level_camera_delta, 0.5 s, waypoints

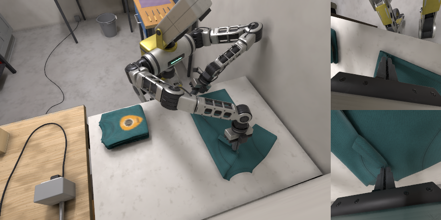R 309 805 325, 8 95 -29, 96 1 30, 2. L 127 823 649, -46 88 -14, 84 48 26, 3. Base. Camera 856, -2 83 56, 100 3 0

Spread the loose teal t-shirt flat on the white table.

R507524503500500499501 L503509501500500502497 B500500500
